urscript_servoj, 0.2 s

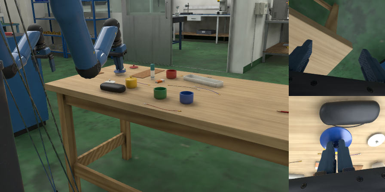R joints -14 19 103 -2 -107 8, 566 -105 133, 26 2 -97, -8 100 0, 10. L joints 18 6 117 1 -113 -4, 463 335 106, 18 4 -98, -23 97 -1, 94. Torso joints 676. Base. Camera -650 -924 451, 83 46 -31, 48 -88 -3
servoj([-0.2421, 0.3319, 1.8064, -0.0427, -1.8762, 0.1404]) # right
rq_move(227) # right
servoj([0.3136, 0.1049, 2.0451, 0.0207, -1.9698, -0.0688]) # left
rq_move(0) # left
set_torso([0.676])
set_base([0.000, 0.000, 0.0000])

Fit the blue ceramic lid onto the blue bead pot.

servoj([-0.1323, 0.2982, 1.8597, -0.0345, -1.8951, 0.1120]) # right
rq_move(254) # right
servoj([0.3132, 0.1047, 2.0453, 0.0199, -1.9698, -0.0687]) # left
